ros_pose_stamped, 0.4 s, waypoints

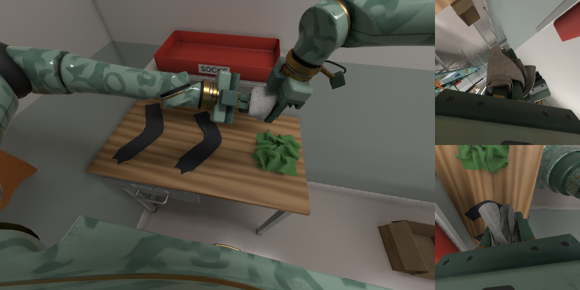R 462 -53 1127, 2 23 -97, -97 -23 -7, 34. L 453 -28 1156, 25 -94 -24, 69 -1 73, 4. Base. Head 11 54. Camera 116 15 1433, 57 12 -81, 20 -98 0
right_pose: {position: {x: 0.4624, y: -0.0525, z: 1.1268}, orientation: {x: -0.783, y: 0.611, z: 0.065, w: 0.098}}
right_gripper: {position: 0.0341}
left_pose: {position: {x: 0.4526, y: -0.0285, z: 1.1560}, orientation: {x: 0.695, y: 0.373, z: -0.140, w: 0.598}}
left_gripper: {position: 0.0042}
base: {forward: 0.0000, left: 0.0000, turn_left: 0.000}
head: {pan: 0.199, tilt: 0.949}

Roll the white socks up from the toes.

right_pose: {position: {x: 0.4639, y: -0.0523, z: 1.1273}, orientation: {x: -0.783, y: 0.611, z: 0.066, w: 0.098}}
right_gripper: {position: 0.0311}
left_pose: {position: {x: 0.4523, y: -0.0286, z: 1.1556}, orientation: {x: 0.695, y: 0.373, z: -0.140, w: 0.599}}
left_gripper: {position: 0.0055}
base: {forward: 0.0001, left: -0.0001, turn_left: 0.000}
